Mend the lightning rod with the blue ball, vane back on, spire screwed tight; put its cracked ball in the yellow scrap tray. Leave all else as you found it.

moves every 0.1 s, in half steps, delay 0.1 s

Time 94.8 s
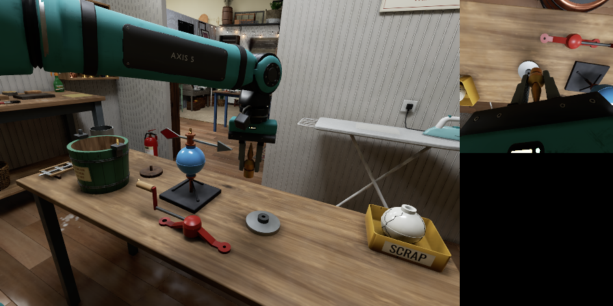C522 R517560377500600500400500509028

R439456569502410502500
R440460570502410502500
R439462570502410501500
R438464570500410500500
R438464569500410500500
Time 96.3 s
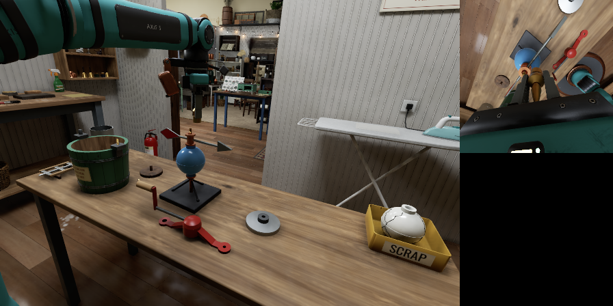C522 R476538424500600500541500409028

R475526525502466501500
R490518507502486501500
hold
R500500497500498500500
hold
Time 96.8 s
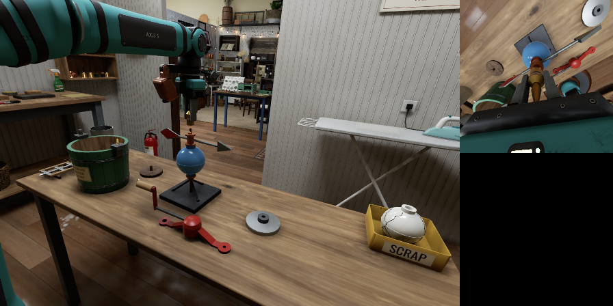C522 R471543431500600500565500424028

hold
hold
hold
hold
R500496494
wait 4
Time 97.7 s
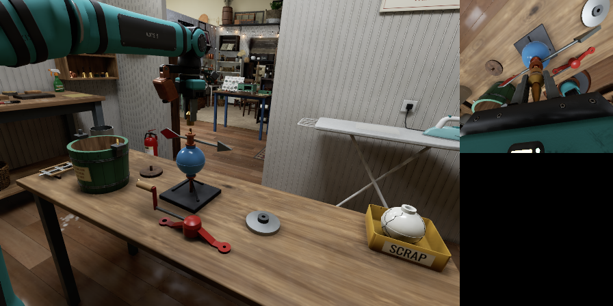C522 R471543430500600500566500425028

R500502497
R500508497
R500514497
R498514499
R498516499
R500516497
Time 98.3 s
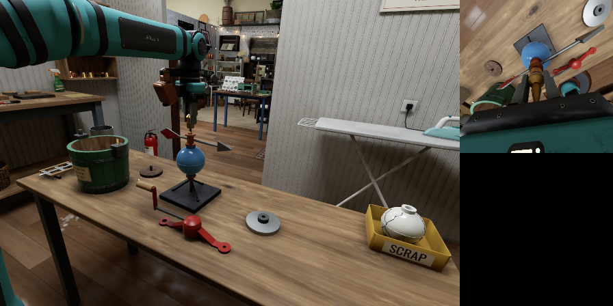C522 R471546431500600500566500424028

R500516497
R500512497
hold
hold
R500502497500544500500
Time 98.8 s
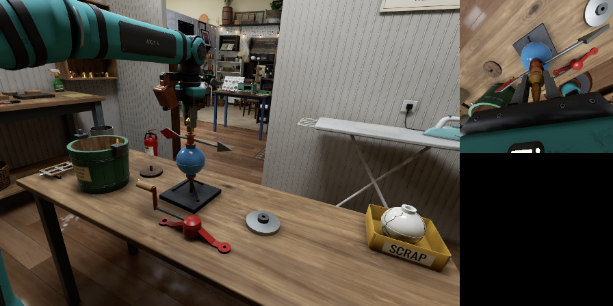C522 R471549431500600500566500425028

R500502497500588500500
R501502498500618500500
R502502496500626500500
R501502496500628500500
R500502496500628500500
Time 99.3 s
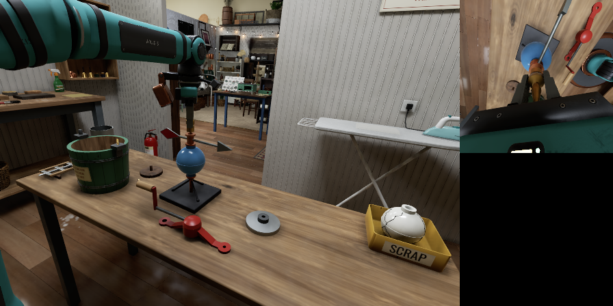C522 R471549431500600500501500400028

R502502496500628500500
R501502496500628500500
R500502496500628500500
R502502496500628500500
R501502496500628500500
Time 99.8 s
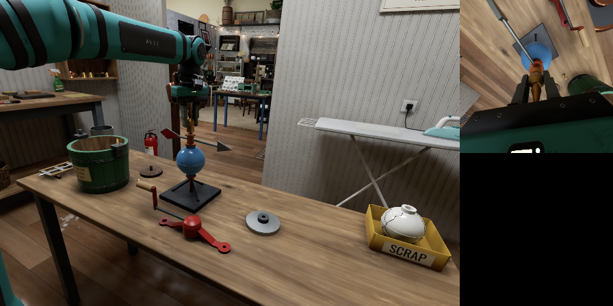C522 R471549431500600500418500443028

R500502496500628500500
R499502496500628500500
R500502496500628500500
R500502496500628500500
R501502496500628500500
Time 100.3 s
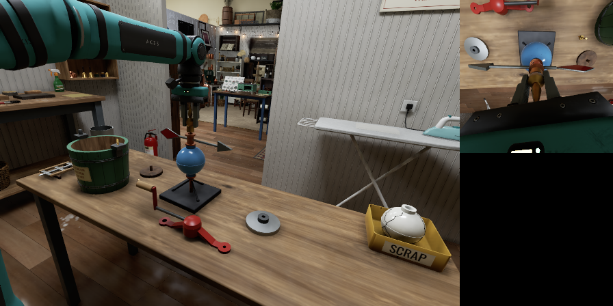C522 R471549431500600500407500537028

R500502496500628500500
R499502496500628500500
R498502496500628500500
R498502495500628500500
R499500496500628500500
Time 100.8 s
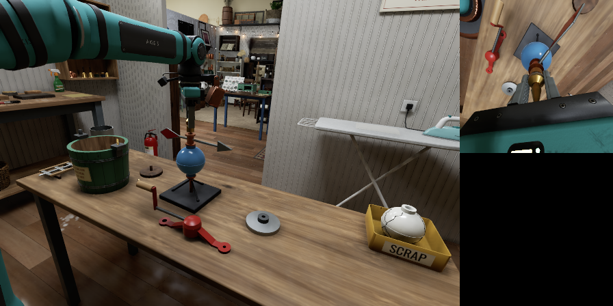C522 R471549431500600500479500598028

R498500496500628502500
R500500496500628502500
R499500496500628500500
R498500496500628500500
R499500498500628500500
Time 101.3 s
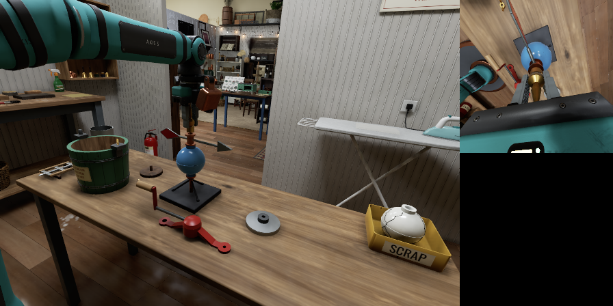C522 R471549431500600500569500572028

R500500497500628500500
R499500497500622500500
R499500497500586500500
hold
R500500498
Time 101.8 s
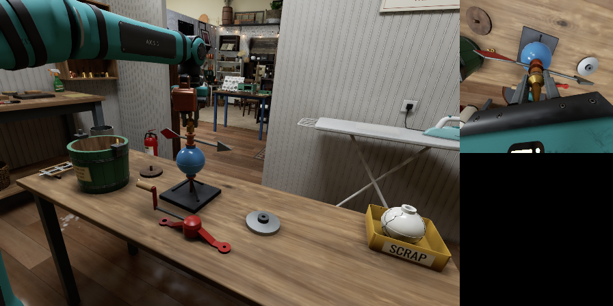C522 R471549431500600500600500496028

hold
hold
R500500498500486500518
R500500496500464500500
R500500496500426500500
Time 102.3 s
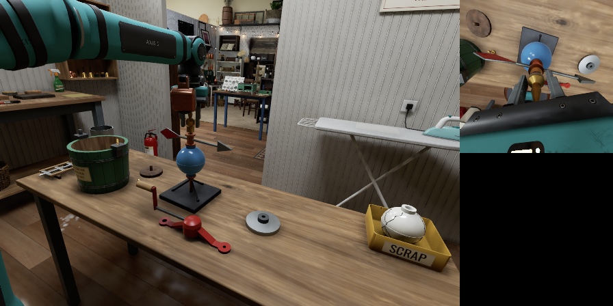C522 R471549431500600500600500499046

R498498496500394500500
R498498498500374500500
R499498497500368500500
R499498497502366501500
R500496497503366500500
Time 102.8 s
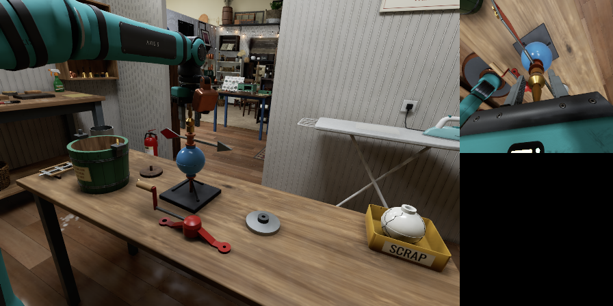C522 R471549430500600500567501574046

R500496497502364499500
R501496497502364499500
R500498498500364500500
R500498496500366500500
R498498498500366500500
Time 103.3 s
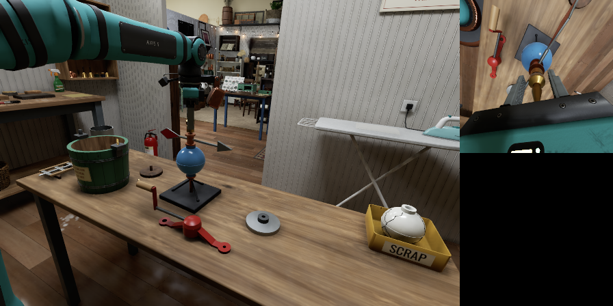C522 R471549431500600500470500595046

R499498497500366500500
R500498497502364501500
R500498497501364501500
R500496496502364499500
R499496498502366499500
